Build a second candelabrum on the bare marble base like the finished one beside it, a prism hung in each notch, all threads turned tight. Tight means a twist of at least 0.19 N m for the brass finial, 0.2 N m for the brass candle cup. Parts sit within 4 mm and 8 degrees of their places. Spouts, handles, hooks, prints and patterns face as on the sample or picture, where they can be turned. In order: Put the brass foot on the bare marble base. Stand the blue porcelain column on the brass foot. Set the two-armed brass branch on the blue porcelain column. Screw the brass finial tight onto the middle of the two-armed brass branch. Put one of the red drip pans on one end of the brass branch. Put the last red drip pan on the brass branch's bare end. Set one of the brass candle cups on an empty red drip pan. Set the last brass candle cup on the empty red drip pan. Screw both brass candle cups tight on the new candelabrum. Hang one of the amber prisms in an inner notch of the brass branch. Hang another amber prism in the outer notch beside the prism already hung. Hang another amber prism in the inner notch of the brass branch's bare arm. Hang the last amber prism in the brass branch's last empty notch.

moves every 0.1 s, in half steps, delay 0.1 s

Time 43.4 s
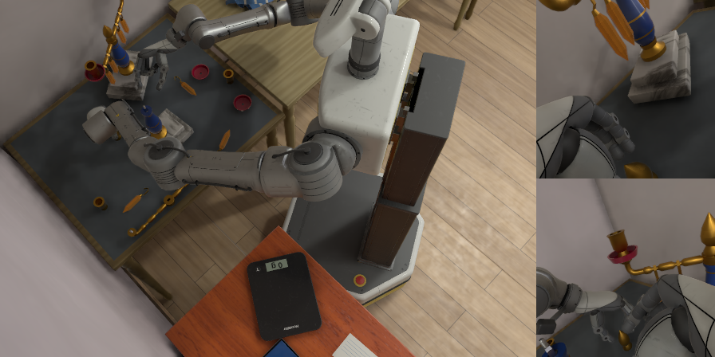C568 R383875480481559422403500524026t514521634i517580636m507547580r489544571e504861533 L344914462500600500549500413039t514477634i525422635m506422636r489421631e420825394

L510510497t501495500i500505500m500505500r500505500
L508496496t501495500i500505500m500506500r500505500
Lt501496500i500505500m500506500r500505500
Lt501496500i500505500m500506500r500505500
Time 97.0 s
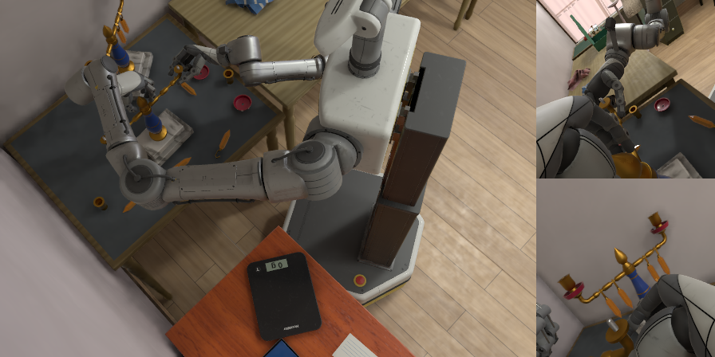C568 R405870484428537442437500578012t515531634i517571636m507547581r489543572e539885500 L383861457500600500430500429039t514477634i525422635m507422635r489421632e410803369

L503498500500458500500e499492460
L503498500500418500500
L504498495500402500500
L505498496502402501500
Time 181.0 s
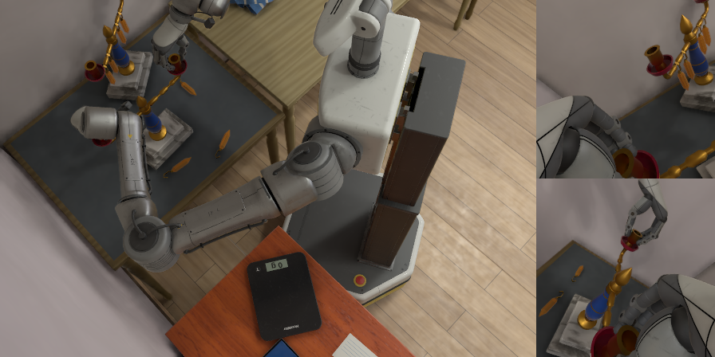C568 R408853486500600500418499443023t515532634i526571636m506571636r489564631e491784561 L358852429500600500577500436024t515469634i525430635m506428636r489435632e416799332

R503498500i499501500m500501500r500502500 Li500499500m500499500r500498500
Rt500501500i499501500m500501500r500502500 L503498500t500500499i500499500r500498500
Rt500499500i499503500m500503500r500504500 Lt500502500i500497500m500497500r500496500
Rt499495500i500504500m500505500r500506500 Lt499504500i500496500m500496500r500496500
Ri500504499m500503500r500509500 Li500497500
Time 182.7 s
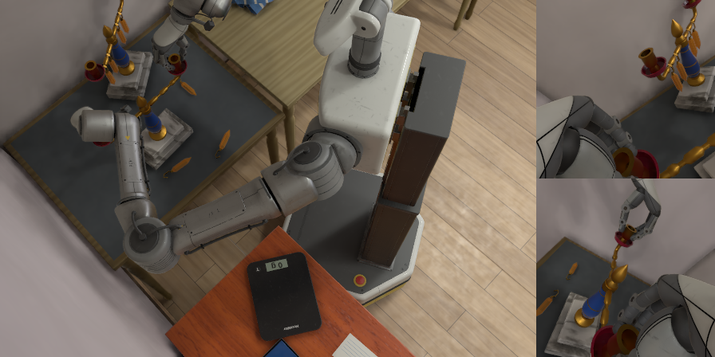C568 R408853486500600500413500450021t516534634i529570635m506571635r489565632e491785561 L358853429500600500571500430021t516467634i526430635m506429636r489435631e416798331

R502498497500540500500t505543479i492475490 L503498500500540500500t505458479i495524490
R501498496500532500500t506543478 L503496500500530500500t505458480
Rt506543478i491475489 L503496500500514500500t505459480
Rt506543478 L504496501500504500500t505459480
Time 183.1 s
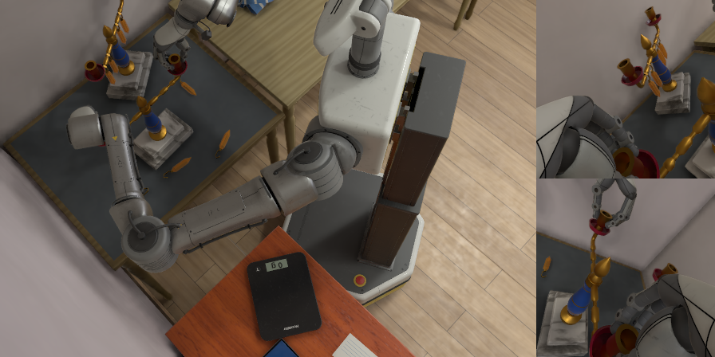C568 R408853486500600500403500475020t516533634i531568635m506570635r489565631e490790560 L358853429500600500550500413021t516467634i528431635m506429636r489435631e416795331

Rt506542479 Lt505458480
Rt506542479 Lt505458480
R501496498t503523492i495487496m500493498 Lt502477492i497513496m500508497
Rt500501500i501500500m500500501 Lt500501500i500501500m500501500
Rt500499500i500501500m500501500r500501500 Li500499500m500499500r500499500
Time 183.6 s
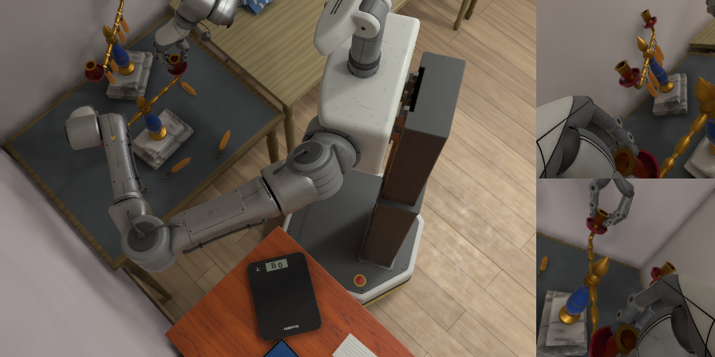C568 R408853486501600500403500474021t516532634i530569635m506570635r489565631e490790560 L358853429500600500549500413022t516468634i527431635m506429636r489435631e416795331

R502498497 L503498500
Rt500501499m500501499r500502500 Lt500499500i500499500m500499500r500498500
Rt500501500i500501500m500501500r500502500 Lt500500499i500499500r500498500
Rt500497500i500505500m500505500r500505500 Lt499504499i500495499m500495499r500494500
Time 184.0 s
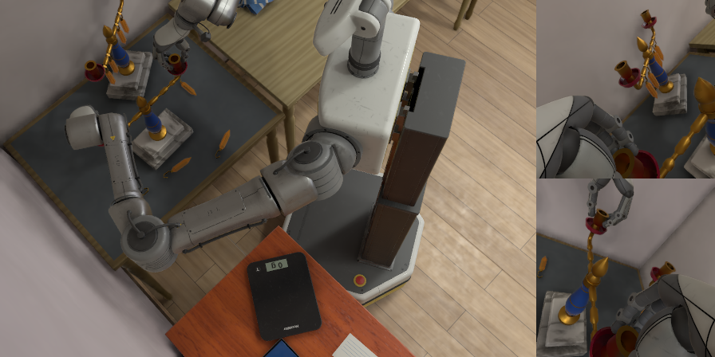C568 R408853485500600500403500475026t515529634i530571635m506572635r489566632e490790560 L358852429500600500549500413026t515470634i528429636m506427636r489433631e416795331

Rt499495500i498506500m500506500r500509500 Lt499505500i499495500m500494499r500492500
Rt499495499i496504500r500508500 Li498497500m501496499r500493500
R503498500500502500500t501504500i495496500m501498500r500496500 Lt500499501i497501501m501502500r500502500
Rt501509500i497491500m501493500r500494500 L502498501500502500500t501494500i498506500m500507500r500507500
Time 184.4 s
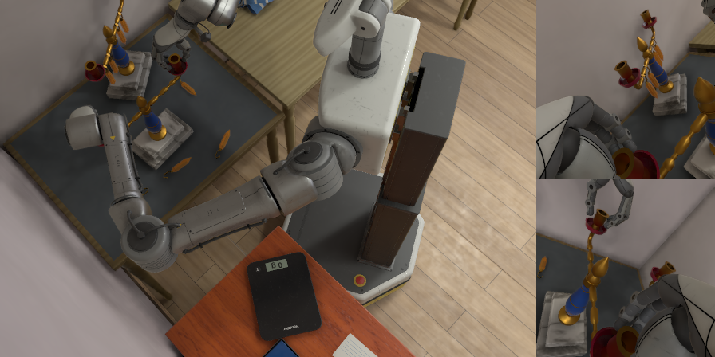C568 R408853485500600500403500476034t515526634i526575636m506577635r489573632e489790560 L358852429500600500549500413035t514474634i526425635m507422635r489426631e416795331

R503498500500504500500t502512500i499489500m501490500 L502498501500504500500t501491500i499509500m500510500r500510500
R503500500500506500500t500500499i499500500m500490500r500495500 L503498500500504500500t502490500i500506500m500511500r500504500
R503500500t501517495i498490497m500498499r500498500 L503498500500504500500t500493498i500504498m500500499
R503500500500504500500t504534486i497481492m499494496 L503498500500506500500t502475491i498513495m500504497r500498500
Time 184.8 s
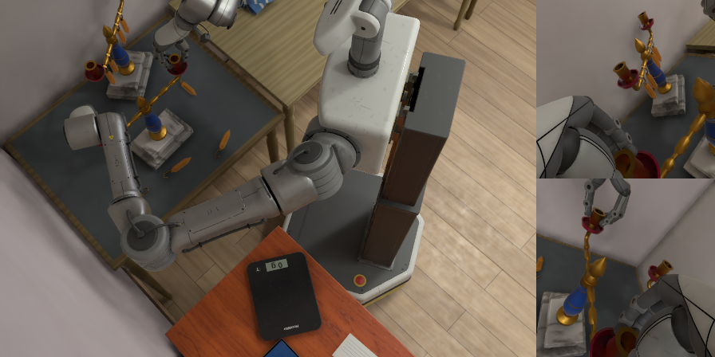C568 R408853485500600500402500478026t515529634i525571636m507570636r489566632e489790560 L358852429500600500547500412025t515470635i525429636m507429636r489434631e416795332

R504500501500506500500t506545478i497474489m499490494 L503498500500506500500t505462482i497522491m500509495
R503498500t506543479 L503498500500504500500t503469488i498518494m500509497
R501498498502506501500t505543479i496472489m500488495r500499500 L502496501500506500500t503467486i498521493m500510496
R501498498502520501500t505542479 L502496501500520500500t504463483i497523491m500512495
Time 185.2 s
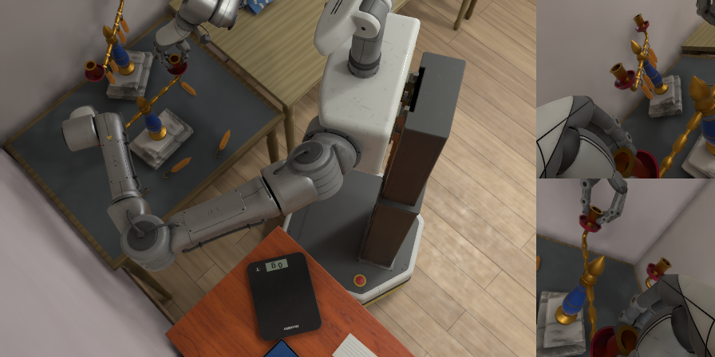C568 R408853485500600500402500481022t516532634i526571636m506571635r489566632e489791560 L358853429500600500544500410022t516467634i525430635m506428635r489433631e416795332

R501498498500534500500t505543479 L502498501500534500500t505460480i496525490m500513495
R500498500500540500500t505543479e474512481 L502498501500540500500t505460480
R499498502500540500500t505542479 L502496501500538500500t505460480
R500498503500526500500t505542479i497474489 L502496501500524500500t504461481
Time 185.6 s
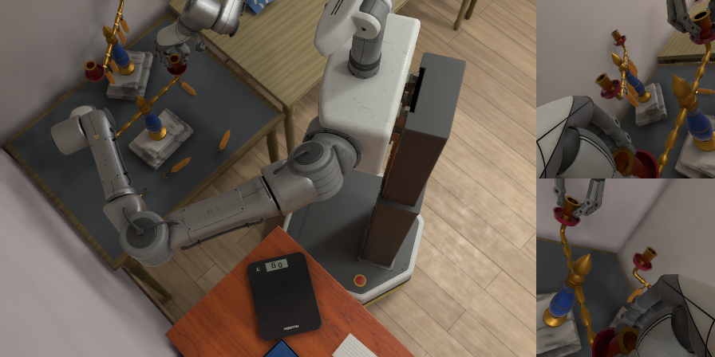C568 R408853484500600500400500504022t516533634i525569635m507572635r489565632e486793558 L358853429500600500521500402022t516467634i524429635m506428635r489433631e415795334

Rt505542479m499486494 Lt504461481
Rt505542479i497476490 Lt504461481
R501498506502502501500t505542479 Lt504461481
Rt505542480 Lt504461481
Rt505542480 Lt504461481
Rt505542479 Lt504461481
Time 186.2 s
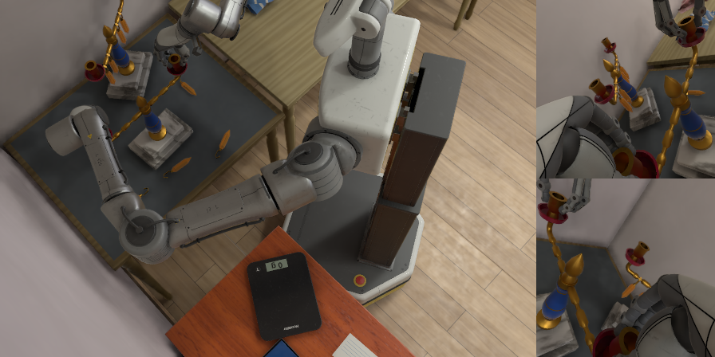C568 R408853484500600500401500511022t516533634i525569635m506572635r489565632e484794556 L358853429500600501515501401022t516467634i524429635m506428635r489433631e414795336

Rt505542479 Lt504461481
Rt504542479 Lt504461481
Rt504542479 L502496504t503461481
Rt504542480 Lt503461481
Rt504542480 Lt503461481
Rt504542480 Lt503461481
Rt504542480 Lt503461481
Rt501523492i499487496m500492498 Lt501479493i499514496m500507498
R501496506t500501500i500499500m500499500 L503494502t500499500i500501500m500501500
Rt500499500i500501500m500501500r500501500 Lt500501500i500499500m500499500r500499500
R501498506i499501500 L502498501
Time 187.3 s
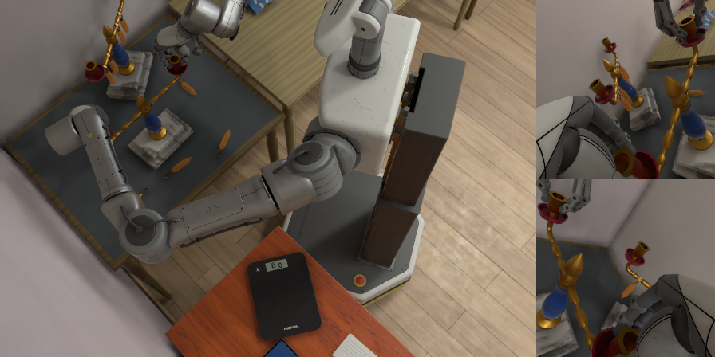C568 R408853484500600500401500511023t515531634i526569636m507573635r489565632e484794556 L357852429500600501515500401024t515468634i524429636m506427635r489433631e414795336

Ri499501500m500501500r500502500 Li500499500m500499500r500498500
R503500502t500501500m500502500r500502500 Lt500499500i500499500m500498500r500498500
Rt500497499i499504499m500505500r500505500 Lt500502499i500496500m500496500r500496500
Rt499495499i500505499m500504500r500508500 Lt500503499
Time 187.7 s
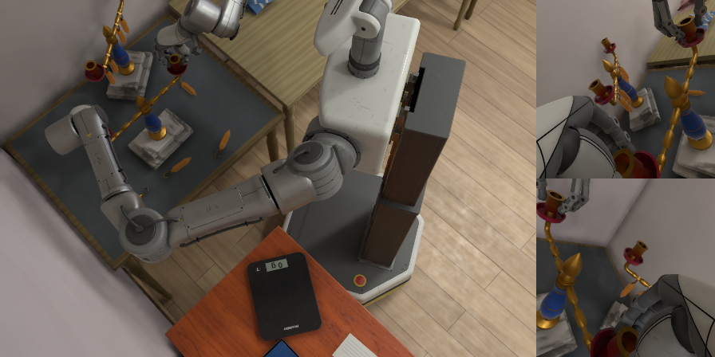C568 R408853485500600500401500512028t515529634i525572636m506575635r489568632e484794556 L357852429500600500515500401028t515470634i524427636m506425635r489430631e414795336

Rm500502500r500507500 Li500498500m500499500
Rt500499500i500501500m500499500 Lt500501500i500501500m500501500r500499500
Rt500501501m500498500 Lt500502501m500502500r500497500
R504496498m500498500 L505498496t500501501m500502500
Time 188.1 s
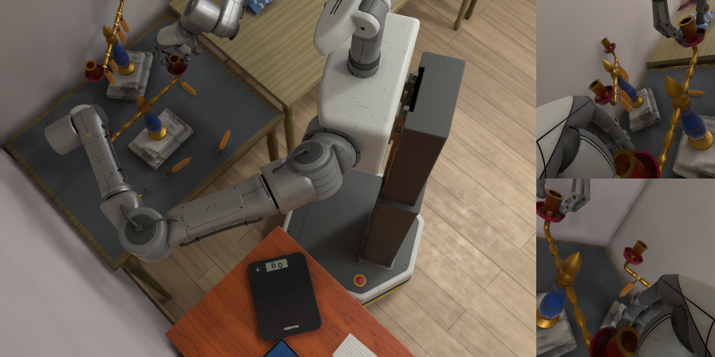C568 R408853485500600500401500512035t514525633i525576635m506577635r489575632e484794556 L357852429500600500514500401033t515473633i524424636m506423635r489427631e414795336

Li501500500
Rm500499500 Lr500499500
hold
hold
R503498500500502500500t501503500i500498500m500497500r500496500 L502498501499502502500t501497500i500504500m500503500r500503500
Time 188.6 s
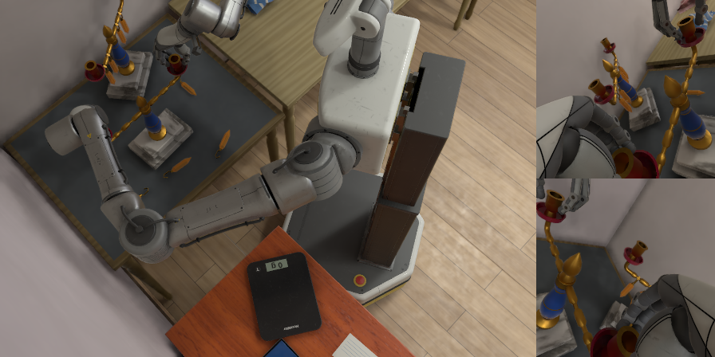C568 R408853485500600500401500512033t515526634i525575635m506575635r489576632e484794556 L357852429500600500514500401033t515474634i525425636m506425635r489424631e414795336

R503498500500504500500t501507500i500494500m500494500r500492500 L502498501499504502500t501493500i500508500m500507500r500507500
R503498500500504500500t502510500i500491500m500491500r500490500 L502498501500504500500t502491500i500508500m500510500r500510500
R503498500500504500500t501504500i500496500m500501500r500494500 L502498501500504500500t500498500i500502499m500501499r500505500
R503498500500506500500t501515495i499493498m500496498r500499500 L501498498500506500500t501483495i499509497m500504498r500502500
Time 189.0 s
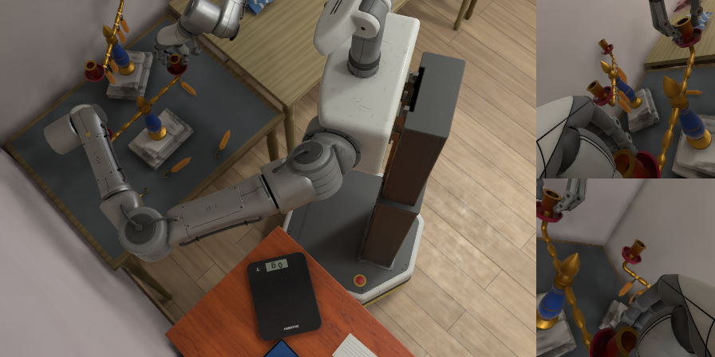C568 R408853485500600500401500514025t515530635i525571636m506571636r489567632e484794556 L357852430500600500512500401025t515471635i525430636m507429637r489433631e414796337

R503500500500506500500t503532487i498484494m500491496r500502500 Lt504467486i497518493m500508495
R503500500500504500500t504537483i497480492m500488495 L503498500500504500500t505457479i497525490m499513495
R501498498500506500500t503532487i498483494m500490496 L503498500500508500500t505459480m499514494
R500498500500520500500t504535485i497480493m499488496 L502496501500520500500t505459480i496527489m500516494r500502500
